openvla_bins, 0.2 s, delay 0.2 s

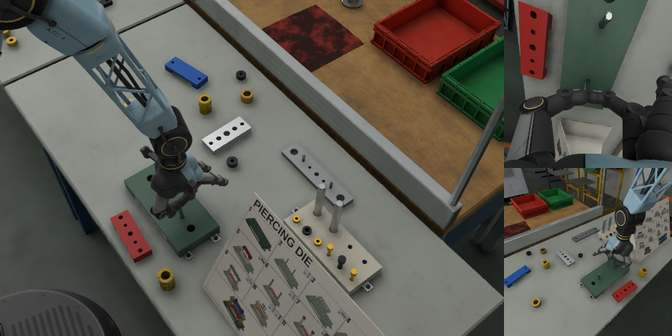R -172 91 1406, -1 59 81, 68 -59 44, 0, tips 0 -11 154, 30 119 162, 0 6 156, -30 119 162. Base. Camera 2118, 0 -59 -80

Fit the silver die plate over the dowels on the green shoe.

135 107 129 128 129 129 37 128 120 129 128 129 127 128 138 130 128 129 127 128 128 128
